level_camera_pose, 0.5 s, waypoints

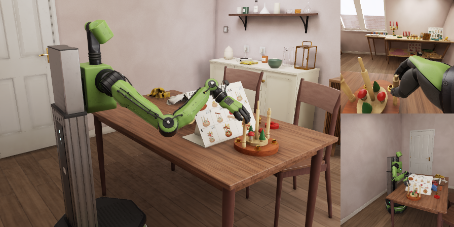R 344 502 1495, 52 85 13, 40 -10 -91, 31, tips 15 23 125, 23 70 125, 7 70 125, -10 40 66. Base. Camera 672, -1 30 95, 100 2 0
R586626624552585513540490409031t500500500i500500500m500500500r500500500 B500500500

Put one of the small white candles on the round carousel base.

R584616624552584513538491408019t500510499i500495500m500495499r500500499
